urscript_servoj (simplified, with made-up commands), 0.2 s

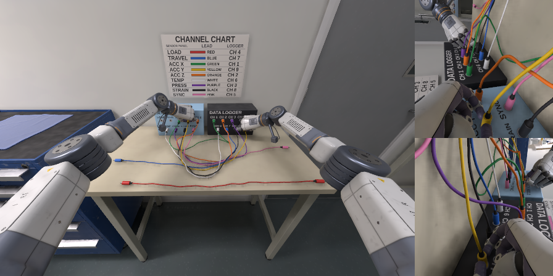R joints 84 26 -80 37 124 -48 -115, 824 -210 43, 74 2 -67, -3 100 0, 2, tips 21 34 106, 19 58 108, 7 45 63, -10 43 56, -22 42 51. L joints 88 18 -77 42 108 -47 -94, 822 102 100, 73 -1 -69, 1 100 0, 3, tips 20 -34 106, 19 -57 108, 6 -45 63, -10 -43 56, -22 -41 51. Torso joints 558. Base. Head 0 34. Camera 130 0 439, 84 0 -55, 0 -100 0
right: servoj([1.4719, 0.4596, -1.3952, 0.6539, 2.1578, -0.8415, -1.9989])
right: rq_move(248)
right: set_thumb([0.021, 0.034, 0.106])
right: set_index([0.019, 0.058, 0.108])
right: set_middle([0.007, 0.045, 0.063])
right: set_ring([-0.010, 0.043, 0.056])
right: set_little([-0.022, 0.042, 0.051])
left: servoj([1.5421, 0.3224, -1.3433, 0.7364, 1.8784, -0.8159, -1.6399])
left: rq_move(248)
left: set_thumb([0.020, -0.034, 0.106])
left: set_index([0.019, -0.057, 0.108])
left: set_middle([0.006, -0.045, 0.063])
left: set_ring([-0.010, -0.043, 0.056])
left: set_little([-0.022, -0.041, 0.051])
set_torso([0.558])
set_base([0.000, 0.000, 0.0000])
set_head([0.0003, 0.5881])

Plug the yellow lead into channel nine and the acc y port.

right: servoj([1.4732, 0.4525, -1.3903, 0.6339, 2.1576, -0.8392, -2.0090])
right: rq_move(255)
right: set_thumb([0.020, 0.054, 0.095])
right: set_index([0.022, 0.039, 0.096])
right: set_ring([-0.010, 0.044, 0.056])
left: servoj([1.5414, 0.3201, -1.3391, 0.7229, 1.8763, -0.8090, -1.6511])
left: rq_move(255)
left: set_thumb([0.020, -0.053, 0.095])
left: set_index([0.022, -0.038, 0.095])
left: set_middle([0.006, -0.045, 0.062])
left: set_ring([-0.011, -0.044, 0.056])
left: set_little([-0.021, -0.041, 0.051])
set_base([0.000, 0.000, 0.0002])
set_head([0.0031, 0.5902])
